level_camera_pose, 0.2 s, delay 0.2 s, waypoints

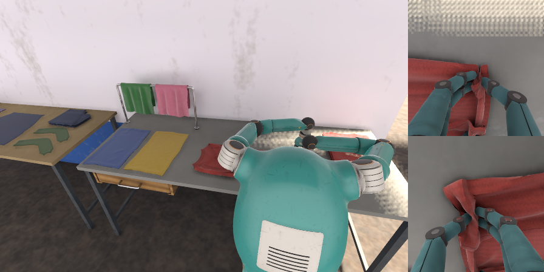R 477 862 846, -1 100 1, -95 -1 30, 7, tips 0 -16 146, 12 6 148, -12 9 147. L 532 860 1012, 0 100 -1, 96 0 -28, 8, tips 0 17 146, 12 -7 148, -12 -10 147. Base. Camera 1683, -3 55 83, 100 6 0
R619716462499600501405499530007t500500500i500500500m500500500 L633715503500600499596500472008t500500500i500500500m500500500 B500500500

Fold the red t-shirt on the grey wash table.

R619717462500600500404500529000t500515494i500489494m500489495 L633716503500600499596500472000t500485494i500514494m500512495 B501500500
